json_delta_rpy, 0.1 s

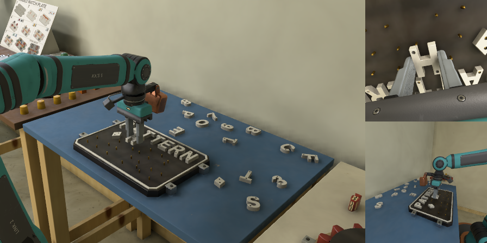R 455 -72 56, 0 0 -100, 38 92 0, 34. Camera -516 -557 652, 85 29 -44, 34 -94 4

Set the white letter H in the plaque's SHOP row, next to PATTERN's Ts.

{"arm": {"position": {"x": -0.2, "y": 0.3, "z": -1.5}, "grip": 0.22}}
